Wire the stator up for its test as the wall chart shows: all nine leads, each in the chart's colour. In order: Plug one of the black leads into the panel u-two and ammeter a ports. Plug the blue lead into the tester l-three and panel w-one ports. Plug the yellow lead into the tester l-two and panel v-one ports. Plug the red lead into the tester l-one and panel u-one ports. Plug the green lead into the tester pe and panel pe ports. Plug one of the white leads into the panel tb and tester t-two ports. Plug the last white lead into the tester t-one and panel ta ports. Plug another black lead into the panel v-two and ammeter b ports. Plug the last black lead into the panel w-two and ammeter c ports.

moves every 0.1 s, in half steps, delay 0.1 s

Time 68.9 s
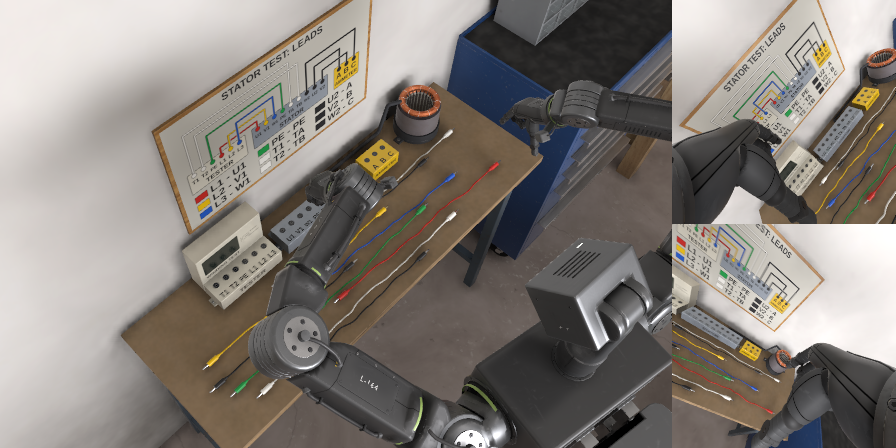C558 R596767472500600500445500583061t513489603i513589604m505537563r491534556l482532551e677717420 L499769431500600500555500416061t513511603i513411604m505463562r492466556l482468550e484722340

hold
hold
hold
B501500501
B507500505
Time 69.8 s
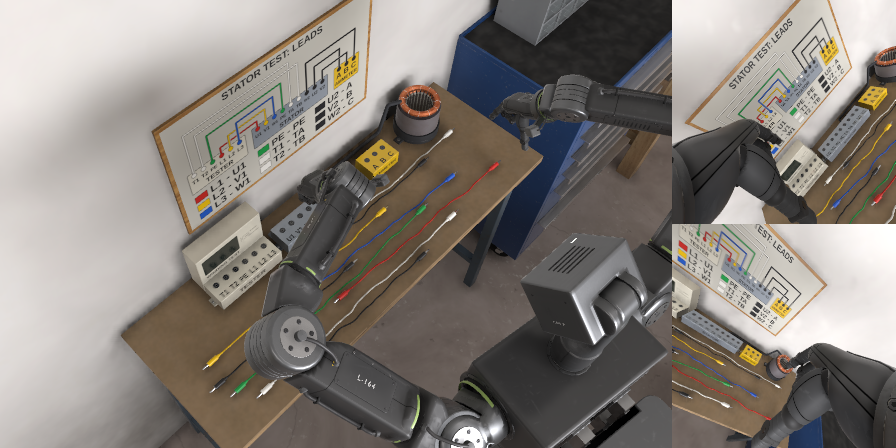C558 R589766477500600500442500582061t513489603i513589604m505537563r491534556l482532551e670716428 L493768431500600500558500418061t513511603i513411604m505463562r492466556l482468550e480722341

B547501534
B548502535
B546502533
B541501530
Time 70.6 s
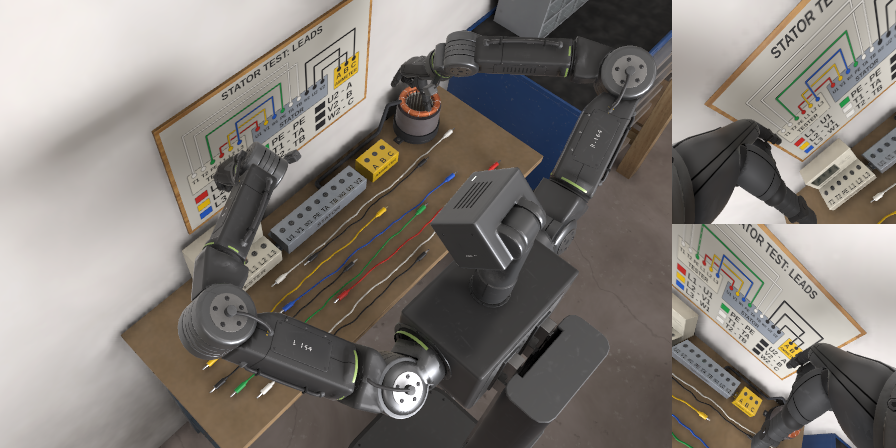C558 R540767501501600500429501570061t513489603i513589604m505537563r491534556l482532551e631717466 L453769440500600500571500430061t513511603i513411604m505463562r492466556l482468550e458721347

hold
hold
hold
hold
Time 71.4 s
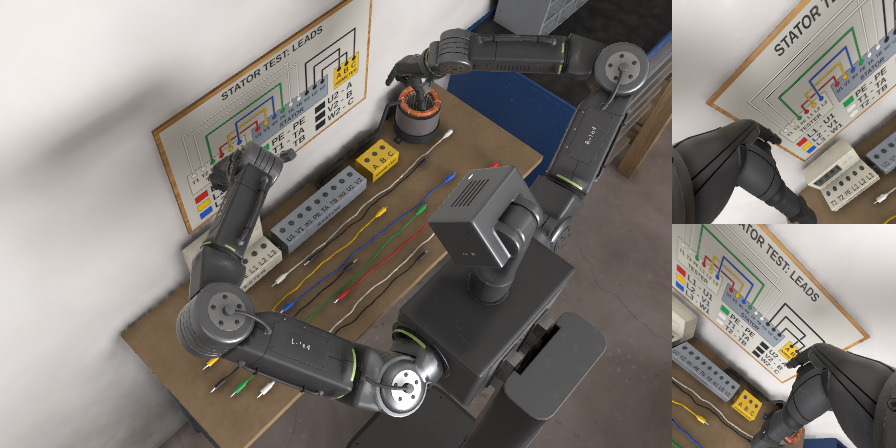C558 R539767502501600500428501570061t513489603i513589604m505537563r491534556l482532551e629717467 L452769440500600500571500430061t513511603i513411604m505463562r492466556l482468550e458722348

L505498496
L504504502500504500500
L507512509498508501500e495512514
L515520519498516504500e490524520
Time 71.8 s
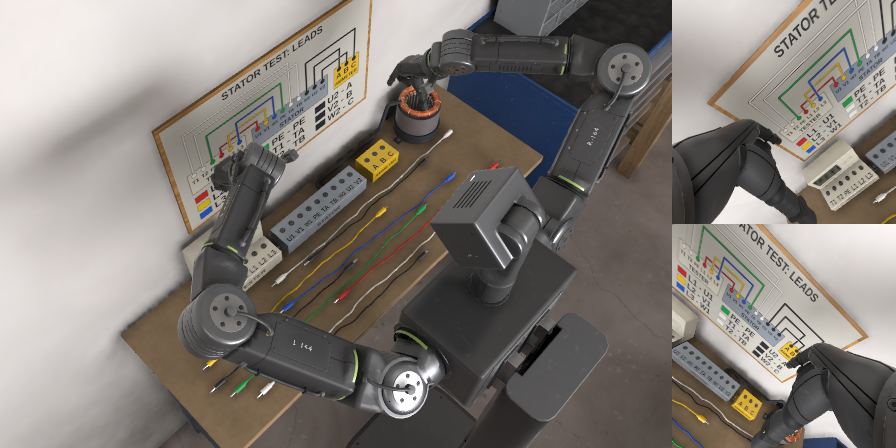C558 R540766501500600500428500570061t513489603i513589604m505537563r491534556l482532551e630717467 L453769439500600500571500430061t513511603i513411604m505463562r492466556l482468550e458722348

L526528528498522507500e486534528
L537536535499530508500e483546533
L547544542502536509500e481560540
L555550548503542510500e479574544
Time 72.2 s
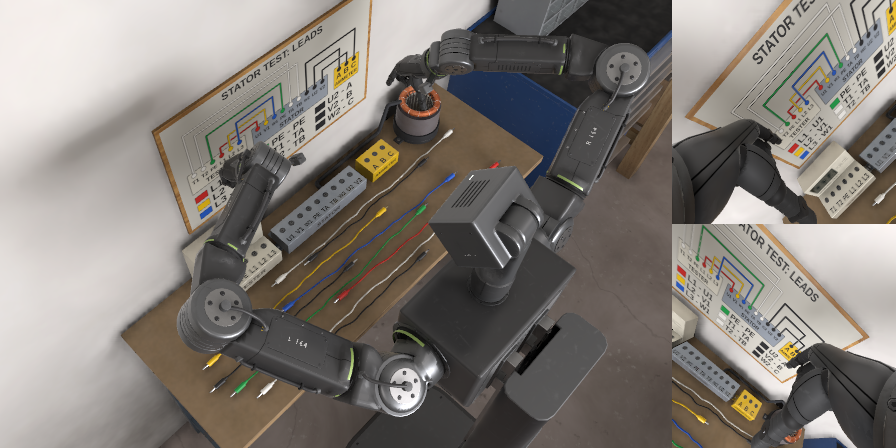C558 R539766502500600500428500570061t513489603i513589604m505537563r491534556l482532551e630717467 L456773444497600498564501423061t513511603i513411604m505463562r492466556l482468550e456727352

L563552552506546511500e480588546
L567552554510550510500e483602546
R500500497 L572550553516550511500e486616541
L570546552522546508500e493632541
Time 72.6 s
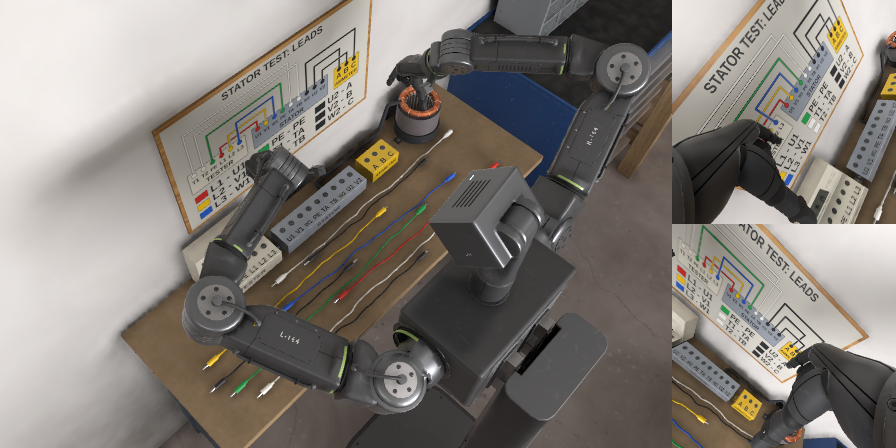C558 R539766502500600500428500570061t513489603i513589604m505537563r491534556l482532551e630717467 L467783455490599503537506407061t513511603i513411604m505463562r492466556l482468550e452741361

Re496496501 L565540548527542509500e503644533
L553536542532536508500e512656521
L535532536535528509500e525664513
L512530526535516509500e538664503
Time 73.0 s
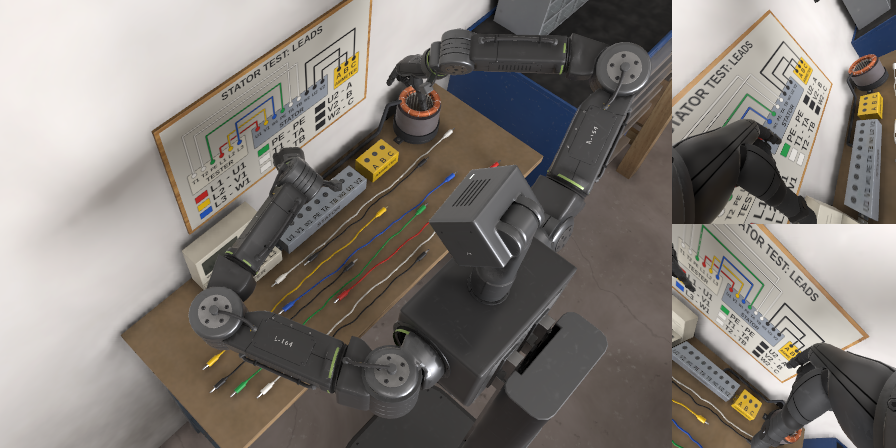C558 R539767502500600500428500570061t513489603i513589604m505537563r491534556l482532551e630716467 L478790464487598517513519403061t513511603i513411604m505463562r492466556l482468550e452766367

L487532513533504510500e551666488
L459540496531492511500e566664474
L432554477525480513500e578658460
L409572454517468515500e589648449
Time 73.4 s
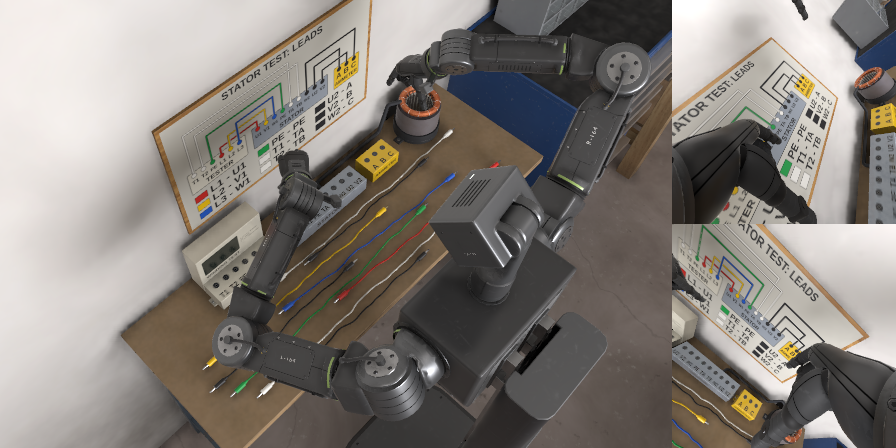C558 R539767502500600500428500570061t513489603i513589604m505537563r491534556l482532551e630716467 L478796469483590540502541409061t513511603i513411604m505463562r492466556l482468550e460795366

L392592429508460517500e599634439
L381610402496454518500e607620430
L381626375485450519500e612602423
L387638350473448521500e616584421
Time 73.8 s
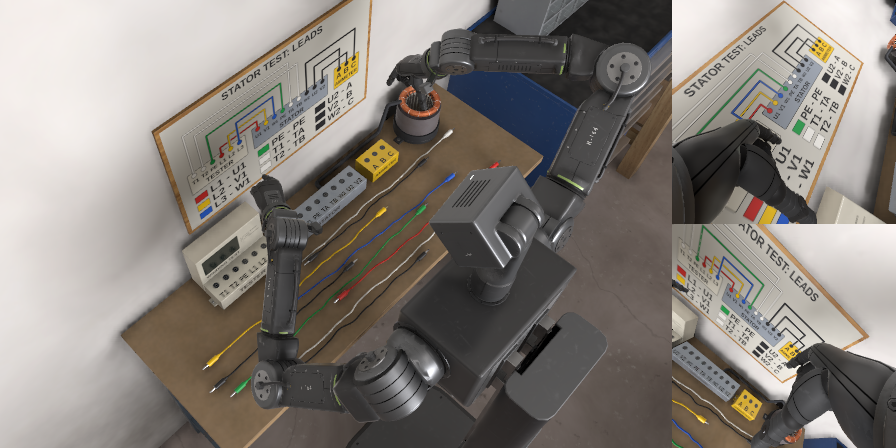C558 R539767502500600500428500570061t513489603i513589604m505537563r491534556l482532551e630717467 L460811459467585540517547414061t513511603i513411604m505463562r492466556l482468550e477820355

L401642329463450521500e614566419
L420638314456454519500e611552422
L438628308452458517500e605538426
L456614309450462514500e595524434
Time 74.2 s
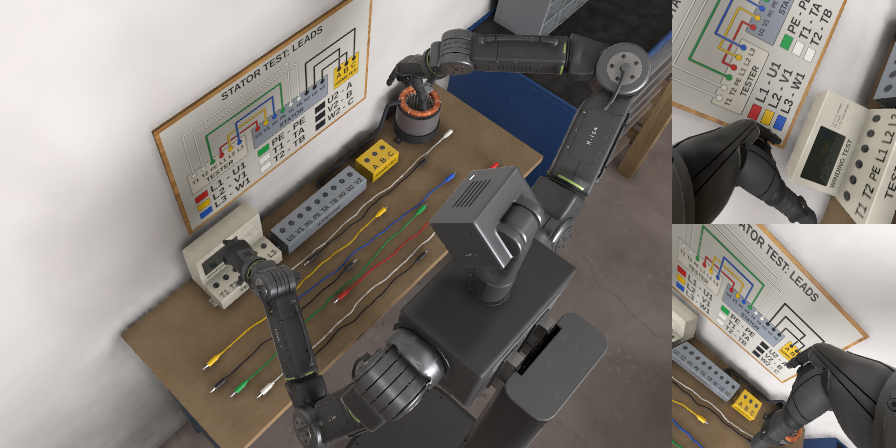C558 R539767502500600500428500570061t513489603i513589604m505537563r491534556l482532551e630716467 L440836429449585511538534414061t513511603i513411604m505463562r492466556l482468550e497833339

L471596318451466512500e586514441
L483578334455472510500e574506448
L493560356459478506500e561502458
L498544386467484503500e547500469
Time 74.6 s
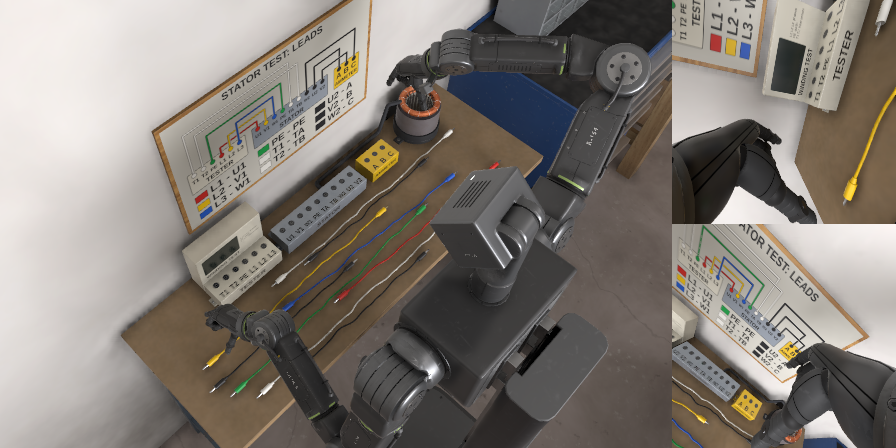C558 R539766501500600500428500570061t513489603i513589604m505537563r491534556l482532551e629716467 L434853399444581480553515416061t513511603i513411604m505463562r492466556l482468550e512836327

L500528419475488504500e533500480
L502514453e518500491
L501504479493496501500
hold
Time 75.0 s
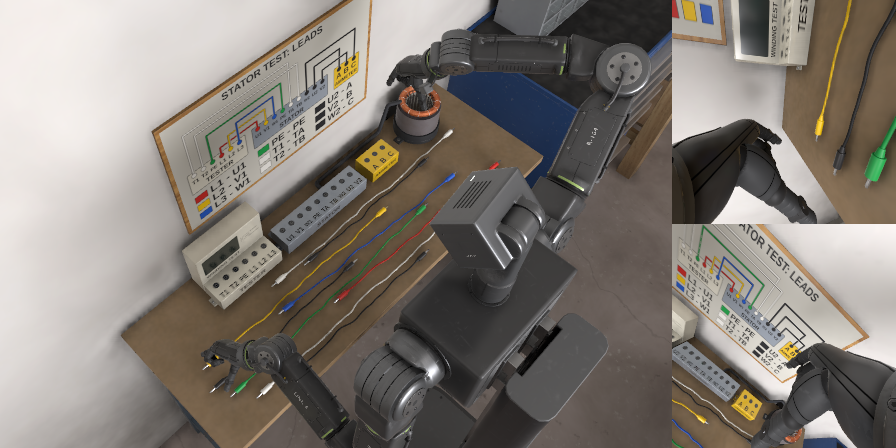C558 R539766501500600500428500570061t513489603i513589604m505537563r491534556l482532551e629716467 L433860378445573459560501420061t513511603i513411604m505463562r492466556l482468550e519836322

hold
hold
hold
hold
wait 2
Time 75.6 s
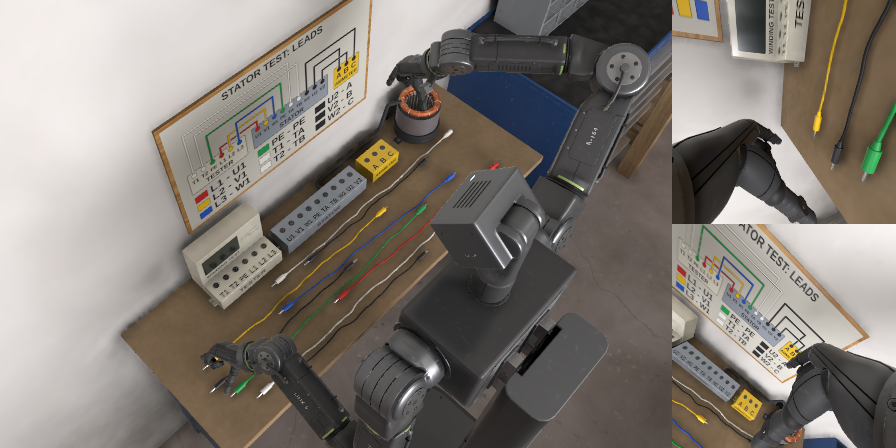C558 R539767501500600500428500570061t513489603i513589604m505537563r491534556l482532551e629716467 L433860378446573458561500421061t513511603i513411604m505463562r492466556l482468550e519836322

hold
R504502502
R512508509498504501500 L502498496
R523518520497506502500e519530511
R534532531496510505500e529548518
R546548540496512505500e536564520
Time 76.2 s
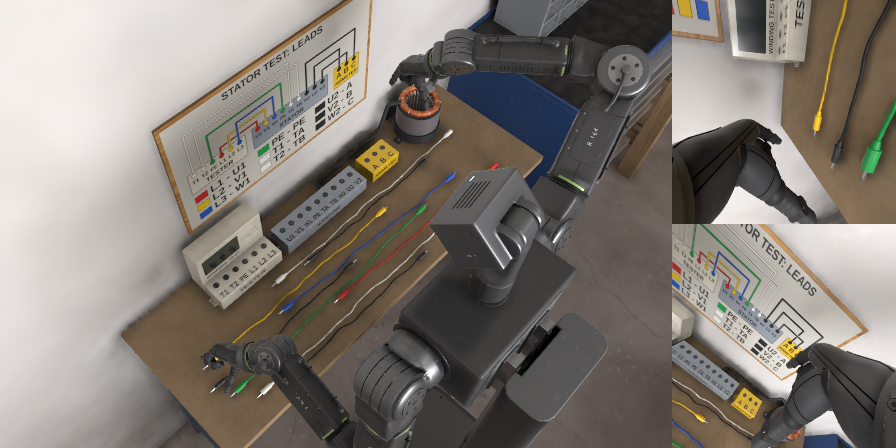C558 R542769504499600498430501572061t513489603i513589604m505537563r491534556l482532551e631719468 L433860377446573458561500421061t513511603i513411604m505463562r492466556l482468550e520836322

R554566547494514505500e542578521
R558586546491516505500e543596520
R560606542488518504500e546616517
R557628532488518504500e543632513
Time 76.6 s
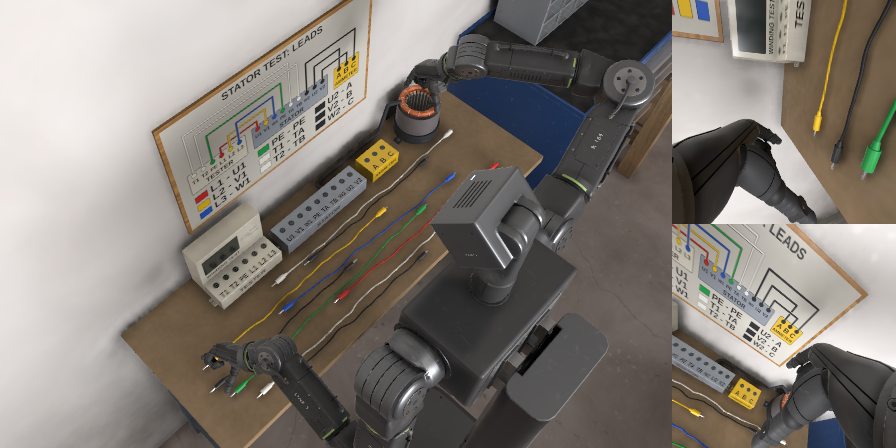C558 R550779512496600495436501577061t513489603i513589604m505537563r491534556l482532551e638733471 L433860377446573458561500421061t513511603i513411604m505463562r492466556l482468550e520836322

R549648518485518504500e533646507
R536668497482516503500e522664498
R516680475480514503500e509676488
R495688451481508502500e492682476 L499500498
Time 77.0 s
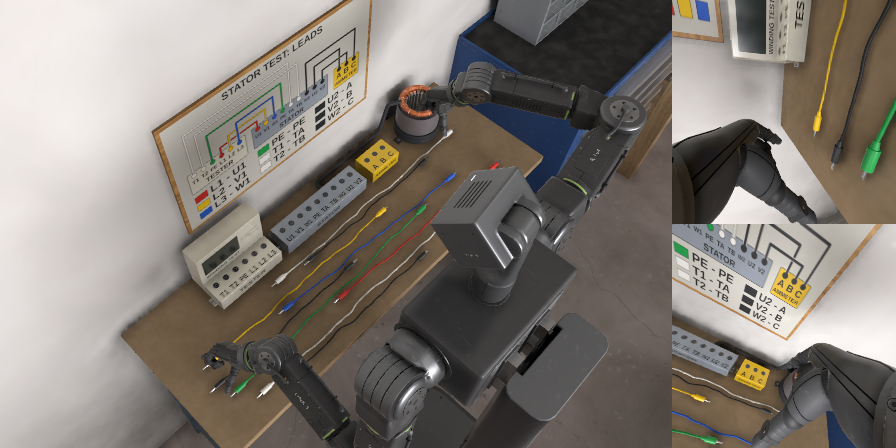C558 R559805516492599486445507583061t513489603i513589604m505537563r491534556l482532551e645759473 L433860378446573458561500421061t513511603i513411604m505463562r492466556l482468550e519836322

R473690430487500500500e476684463
R452686415496492495500e458686446
R439676408510480490500e440678432
R429660405526468485500e426666418
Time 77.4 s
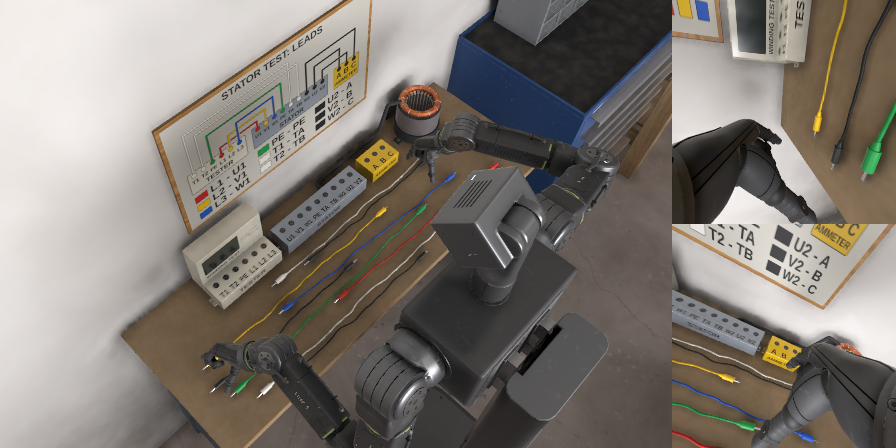C558 R556839506491597477446515583061t513489603i513589604m505537563r491534556l482532551e642792467 L433860378446573458561500421061t513511603i513411604m505463562r492466556l482468550e519836322

R422636406540460479500e417650405
R415608406549456475500e409632396
R411578407553454474500e404612389
R408550407555456473500e403590388
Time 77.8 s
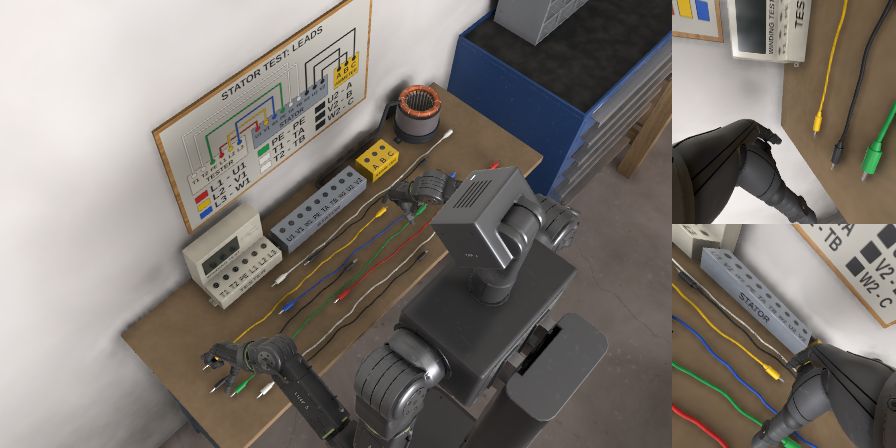C558 R543866490506600496430507571061t513489603i513589604m505537563r491534556l482532551e628820451 L433860378446573458561500421061t513511603i513411604m505463562r492466556l482468550e519836322

R407522410553460474500e406570391
R410498410552464475500e409552396
R416480414548468478500e417538402
R424468418545472480500e427526412
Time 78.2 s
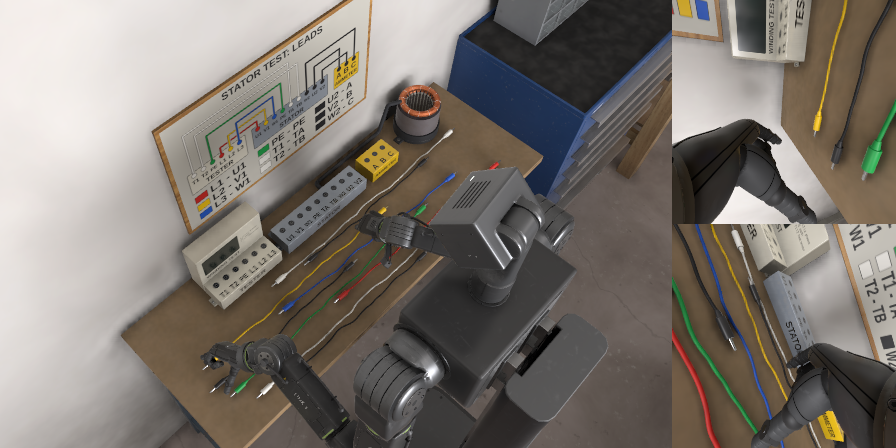C558 R526872475519593531414501552061t513489603i513589604m505537563r491534556l482532551e611834432 L433860377446573458561500421061t513511603i513411604m505463562r492466556l482468550e519836322

R435462426539476482500e438516424
R447460435535480486500e451508437
R460462448527484489500e461502449
R469468460519488493500e472500464
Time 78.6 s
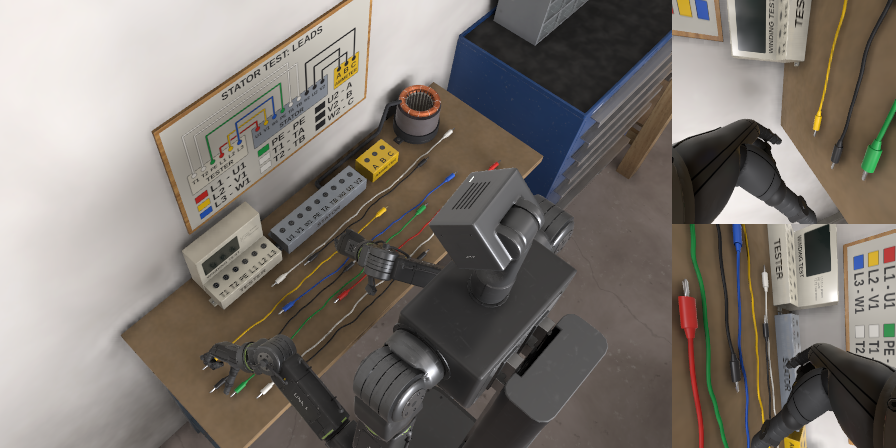C558 R512864461522578558407500536061t513489603i513589604m505537563r491534556l482532551e599838417 L433860377446573458561500421061t513511603i513411604m505463562r492466556l482468550e519836322

R482476476514492495500e482500476
R493488488
R499494496
R502498499
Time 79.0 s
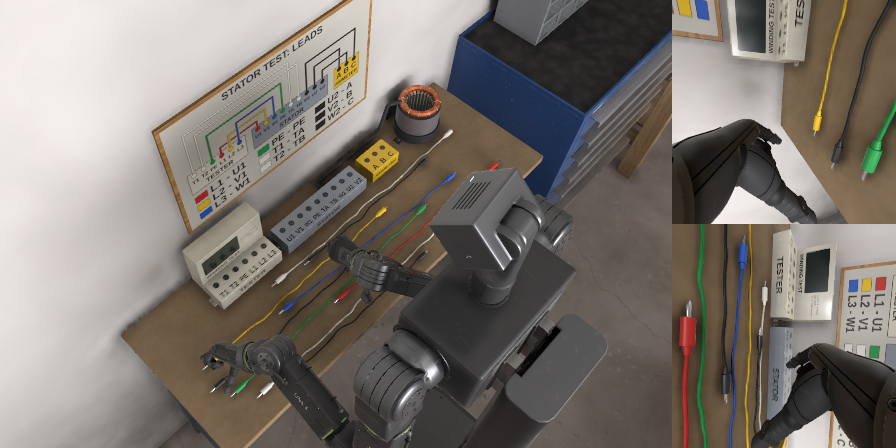C558 R509861457522573565405500532061t513489603i513589604m505537563r491534556l482532551e595838412 L433860377446573458561500421061t513511603i513411604m505463562r492466556l482468550e519836322

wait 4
R504498499
hold
hold
hold
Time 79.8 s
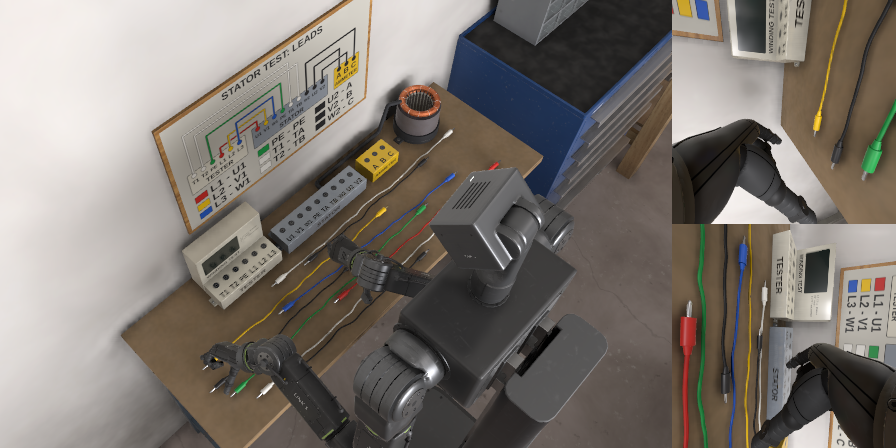C558 R509860457522573565405500532061t513489603i513589604m505537563r491534556l482532551e595838412 L433860377446573458561500421061t513511603i513411604m505463562r492466556l482468550e519836322

R503530500t500504501i500497501 L503528500t500496501i500504501e491496485
R503560500t500508501i500492501 L503558500t500492501i500509500e491496482
R502580499t500511497i500489497e509500511 L503580498501500502500t500489497i500511496e497498490
R502578499t500512491i500487490e506500528 L503580498t500488491i500513489e498498494
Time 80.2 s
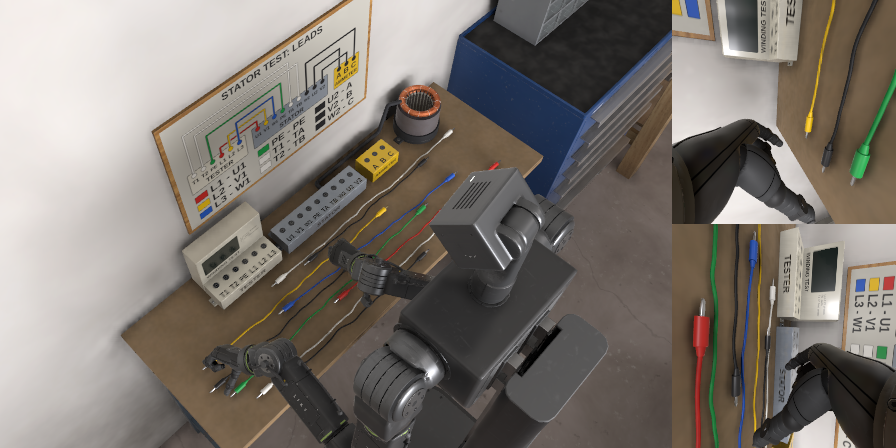C558 R509867457522572565405500532052t513495604i513583605m505537563r491534556l482532551e595838412 L433867377446573458561500421052t513505604i513418605m505463562r492466556l482468550e518836320

R503554500t500512487i500489487e504500528 L504554499t500488487i500511488e496498495
Rt500510489i500490490e503500518 Lt500490489i500510491
Rt501511493i501490495 L503504500t501489494i501510496
Rt501510498i501490499 Lt501490498i501509499
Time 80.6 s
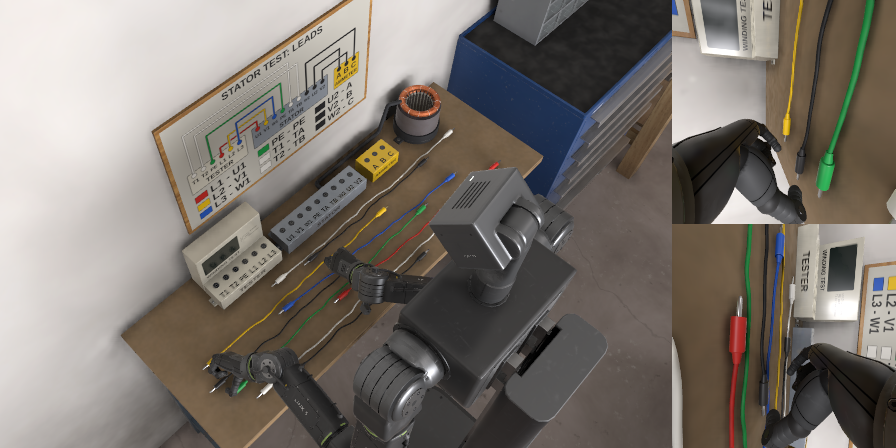C558 R509876457522572565405500532030t513510592i513567592m505537563r491534556l482532551e596838416 L433876377445572458561500421029t513490592i513433592m505463562r492466556l482468550e518835320

Rt501511499i501489500 Lt501489499i501511500
Rt501509500i501495500 Lt501491499i501505500
Ri500495500 Li501505500
Rt500502500i500499499 Lt500498500i500501499
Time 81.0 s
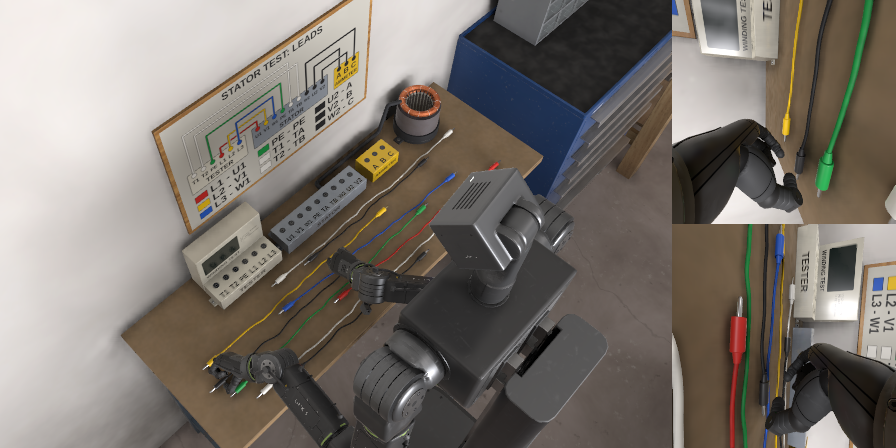C558 R509876457522573565405500532012t514522591i514557592m505537563r491534556l482532551e596838416 L433876377445573458561500421012t514478590i514444592m505463562r492466556l482468550e518835320

Rt499498499i501492498m500500499r500500499l501501498 Lt499502499i501508497m500500499r500500499l500499499
Rt499494500i500499500m501500500r500499500l501501499 Lt499506500i500501500m500501500l500499500
Rt500502500i500499500 Lt500498500m500500501
R503506498t501507498i501495498m500500499r500500499 L503506500t501493499i501504499m500500499l501500500
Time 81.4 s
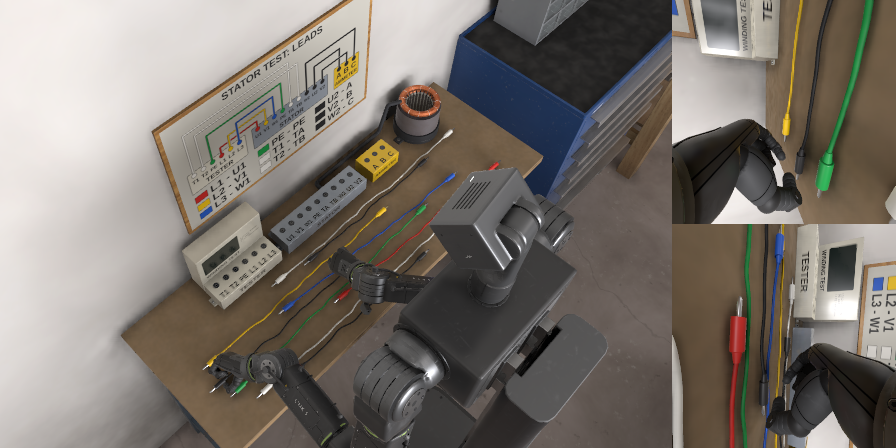C558 R509876457522573565405500532012t514520590i515553591m505537562r492534555l482533550e596838416 L433876377445573458561500421011t514480590i515448591m505464562r492466555l482467550e518835320

R504520495t500501500i500501500m499500500r500501500e501500504 L504518502t500499500i499499500m500499500l501500500
R502528493t500500499i500499500e501498514 L504528502t500500499i500501500
R504530495t500499501i499503501m500500501e500498520 L504528502t500501501i499497501m500500501r500500501
R503522498e501498517 L503520500
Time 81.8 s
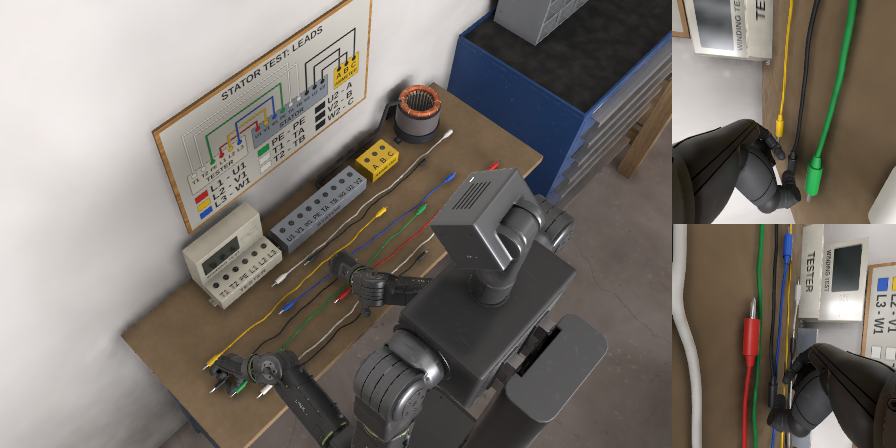C558 R509879457522572565405500532008t514524590i515552591m505537562r492534555l482533550e596838417 L433879378445572458561500421008t514476590i515448591m505463562r492466555l482467550e518836320

Ri500502501 L503510500
hold
hold
L502500499t501500500
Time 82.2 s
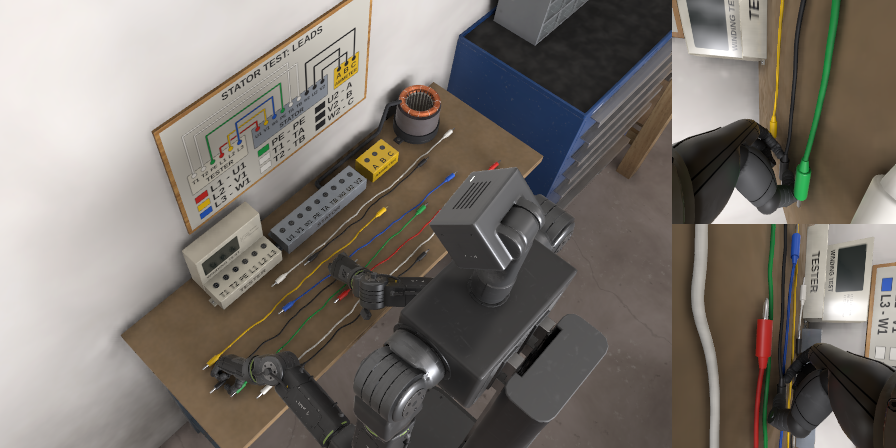C558 R509881456522573565405500532008t514525590i515554591m505537562r492534556l482533550e596837419 L433881378445573458561500421008t514475591i515446591m505463562r492466556l482467550e519836321

hold
hold
R502498499t500505500i500496500 L502498499t501495500i501505500
R502496499 L502496499
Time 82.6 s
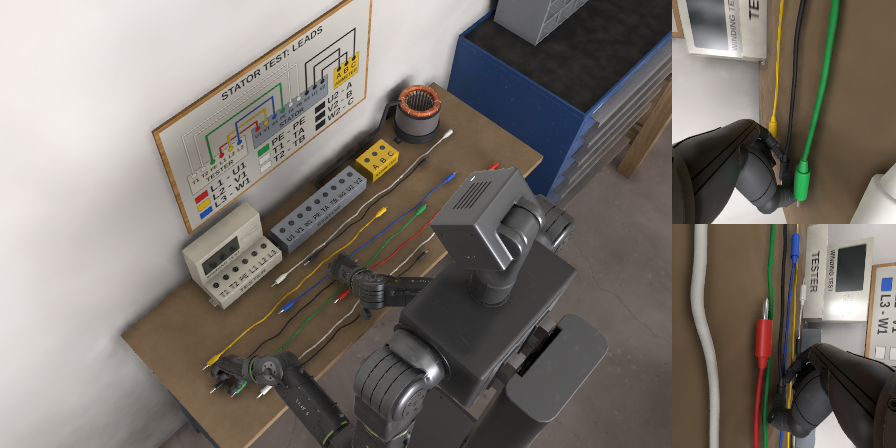C558 R509881456522573565405500532008t514525590i515553591m505537562r492534556l482533550e596837419 L433881378445573458561500421008t514475590i515446591m505463562r492466556l482467550e518836321

Ri500495500
R503496500t500498500i500499500 L502494499t500502500i500501500
R503490500t501507495i502492495m500500499r500500499l500500499 L502488499t501494496i501508496m500500499r500500499l500500499
R502480499t502516490i503484489m500500497r500500497l500500498 L503478500t502485490i503516489m500500497r500500497l500500498
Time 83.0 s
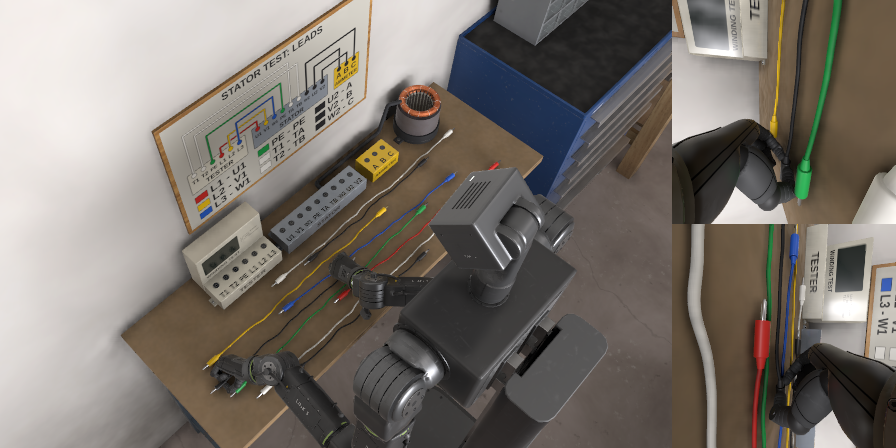C558 R509881456522573565405500532003t514528591i515551592m505537562r492534556l482533550e596837419 L433881378445573458561500421003t514472591i515450592m505463562r492466556l482467550e519836321

R498470497t502515491i503486491 L505470504t503478485i504520485
R495464494t503516492i503484491m500500497l500500498 L509466505m500500497l500500498
R496472495t503517491i503484490m500500497r500500498l500500498 L506474505t503477485i504521485m500500497r500500498l501500498
Rt503518490i504483489r500500498 Lt503477484r500500498
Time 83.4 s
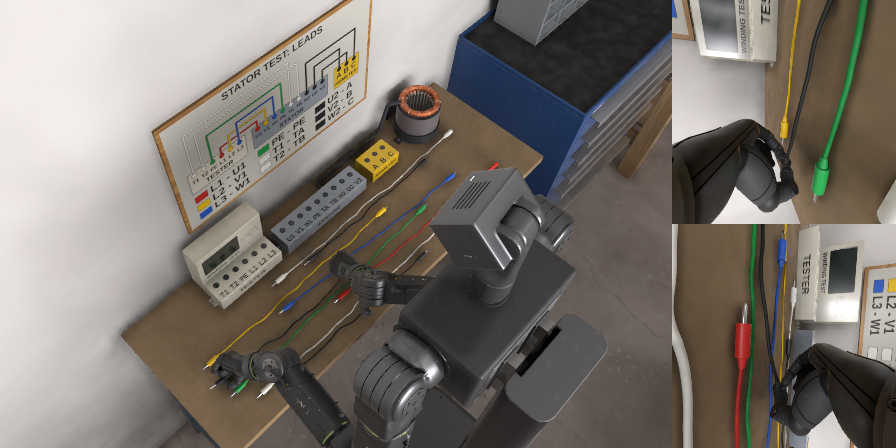C558 R509876456522573565405500532000t515534588i516544589m505537559r492534553l482533547e596837419 L434876378445573458561501421001t515471590i516451591m505463559r492466553l482467547e519836320

R502496499t502515491i503487492m500500497r500500498l500500498 L503494500i504521484m500500497r500500498l500500498
Rt502516490i503486491r500500498 Lt504477483r500500498l500500498
Rt500501503i500499503m500500506r500500504l500499504 L503498500
Rt500502502r500500505 Lm500500498r500500498l500499498
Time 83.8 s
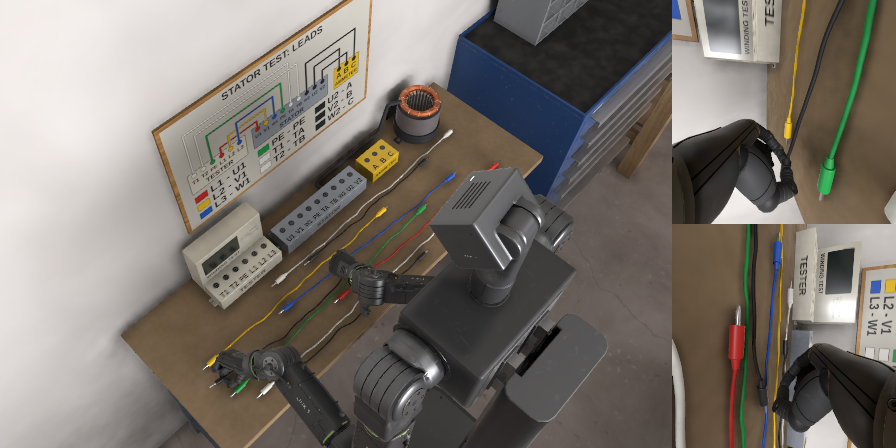C558 R508875455522573565405500532000t515535589i516543590m505537556r492534550l482533545e596837419 L434875379445573458561500421001t514471591i516452592m505463556r492467550l482467545e519835320

Rt501508496i501493497m500500504r500500503l500500503
R503500500t503518487i504484487m500500498r500501498l501501499 L502498499
R505500504t503518487i503483486r500500497 L498498494m500499498r500499499l500499499
R508500507t502514491i502487490m500500497l501501498 L495500494
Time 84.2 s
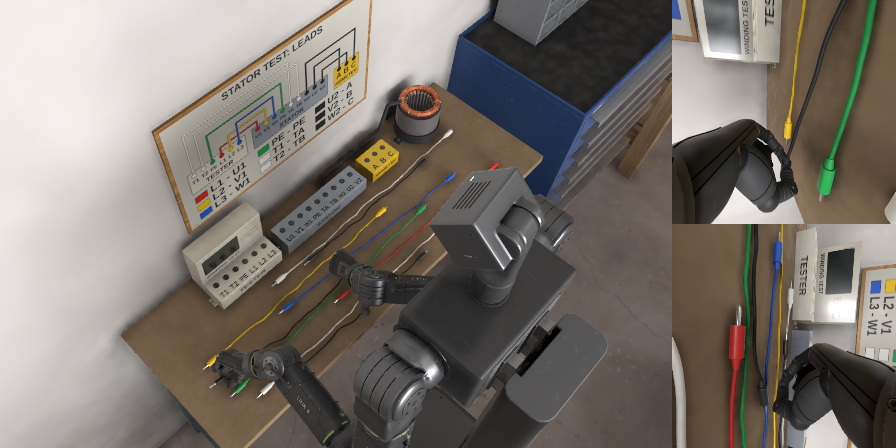C558 R509875455522573565405500532000t514536590i517542591m505536560r492534553l482533548e596837418 L434875379445573458561500421001t514471591i516452592m505463554r492467549l482466544e519836320

Rt502507495i502493495m500500497r500500498l500500498 L496500495
Rt501501499i501498499r500500498l500500498
Rt501500499i501500499m500500497r500500498l500500498 L502498499r500499499
Rr500501498l500500498
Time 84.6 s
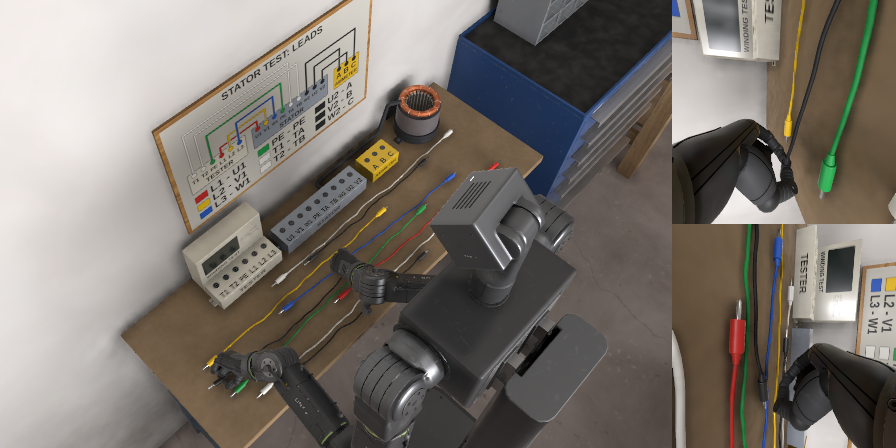C558 R509875456522573565405500532000t514535590i516543592m506537557r492534551l482534546e597837419 L433875378445572458561500421002t514471591i516452592m505462552r492466548l482465543e518835320

Rm500501499l500501499
Rm500500501r500501500
Rl500500501
Rr500500501
Rm500500501 L503498500
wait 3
R504502499r500500501
R504504499t500499500i500500499m500500501l500500501
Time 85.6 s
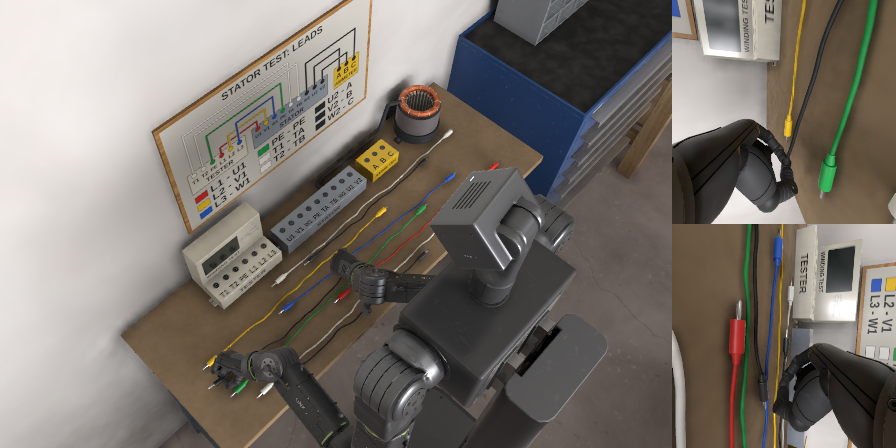C558 R509875456522573565405500532000t514534590i517544591m505537557r492535550l482534546e596837419 L433875378445573458561500421002t514471591i516452592m505462552r492465547l482465543e518835320

Rt500494501i499505501m500500503r500500502
Rt500490501i499511501m500500505r499500503l500500501
Rt500490501i498511501l500500501
Rt500494500r500500502l500500501
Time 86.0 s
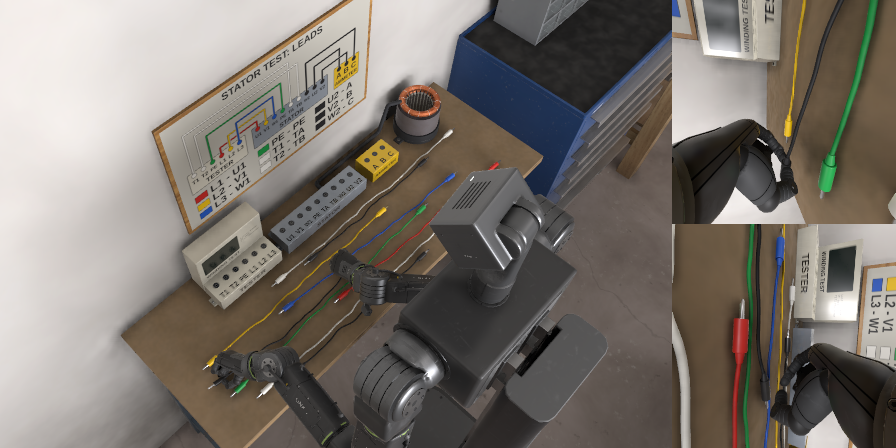C558 R509876456522573565405500532004t514528590i516551592m505537561r491535553l482534547e597837419 L433875378445573458561500421002t514471591i516452592m505462552r492465547l482465543e518835320

Ri499502500l500500501
R502502499r500500501l500500501
R500514497l500500501
R500526497t500501500i500499500r500499501l500500501
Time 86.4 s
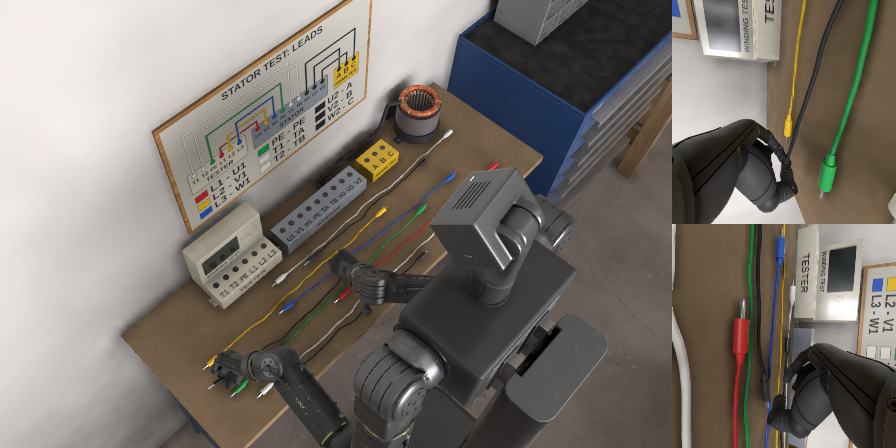C558 R509876456522573565405500532010t514524590i515555592m505537562r492535554l481534548e597837419 L433875378445573458561500421002t514471591i516452592m505462552r492465547l482465543e518835320

R499532498
R502530499
R502518499l501500501
Rl501499501
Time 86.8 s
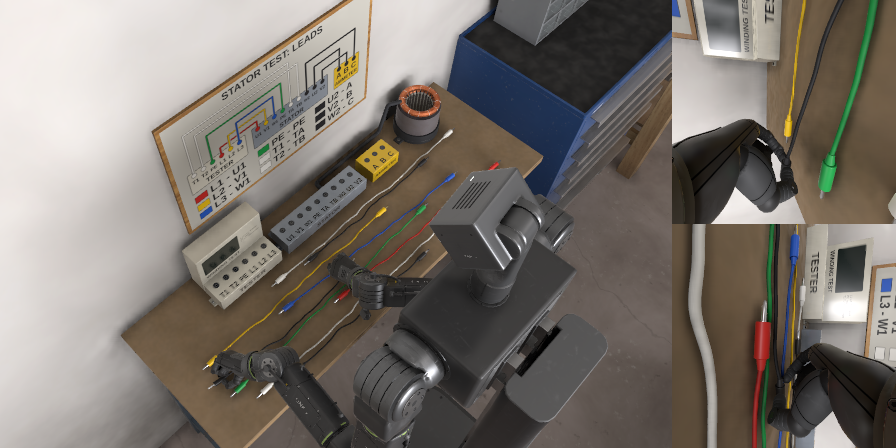C558 R509881456522572565405500532009t514525590i515554592m505537562r492534555l481534549e596837418 L433875378445573458561500421002t514471591i516452592m505462552r492465547l482465543e518835320

hold
hold
hold
R502502499t500502500i500497500
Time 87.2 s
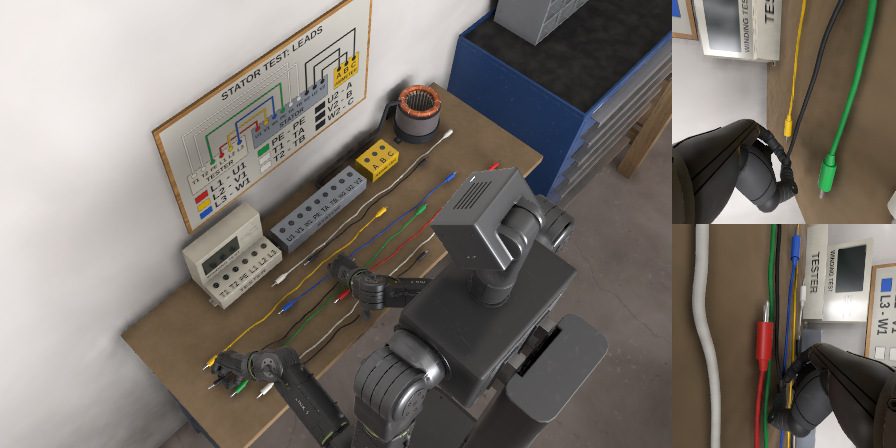C558 R509881456522573565405500532008t514525590i515555592m505537562r492534555l482533550e596837418 L434875378445573458561501421002t514471591i516452592m505462552r492465547l482465543e518835320

R502498499t500504500i500495500
hold
Ri501494500
Rt500502500i501494499
Ri500499499
